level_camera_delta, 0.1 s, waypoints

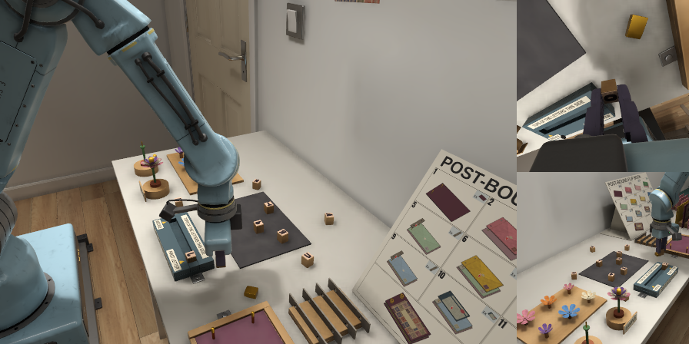R -75 485 552, 1 100 -2, 10 -2 -100, 17. Camera 549, 0 49 87, 100 1 0

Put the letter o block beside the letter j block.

R477487516495551502494
